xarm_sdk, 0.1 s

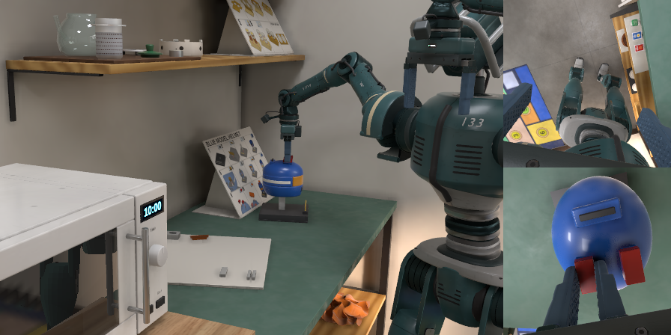R -60 -760 217, 0 0 -100, -69 -73 0, 17. L 333 117 508, 0 0 -100, 0 -100 0, 110. Base. Camera 1262 797 619, -59 -78 -21, -80 60 2
right.set_servo_cartesian([-60.0, -760.3, 216.8, -179.9, 0.3, -43.3])
right.set_gripper_position(133)
left.set_servo_cartesian([332.5, 116.7, 508.1, 180.0, 0.0, 0.0])
left.set_gripper_position(850)
base.move(0.0, 0.0, 0.0)

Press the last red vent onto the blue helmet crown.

right.set_servo_cartesian([-60.0, -760.0, 222.3, -180.0, 0.3, -43.4])
right.set_gripper_position(1)
left.set_servo_cartesian([332.6, 117.7, 508.0, 179.9, 0.0, 0.1])
base.move(0.0, 0.1, 0.0)
